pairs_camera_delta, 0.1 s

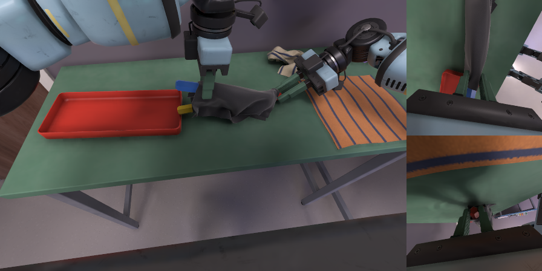R 214 -116 507, -77 50 41, 23 81 -55, 20. L 6 -103 393, -6 57 82, 14 82 -56, 23. Base. Head -7 56. Camera 382, 0 -56 -83

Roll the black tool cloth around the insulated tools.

R: position x=+20 y=-1 z=-1 grip=-7 | L: position x=+20 y=+0 z=+0 rotation rx=+0.0 ry=+0.1 rz=+0.0 grip=-6
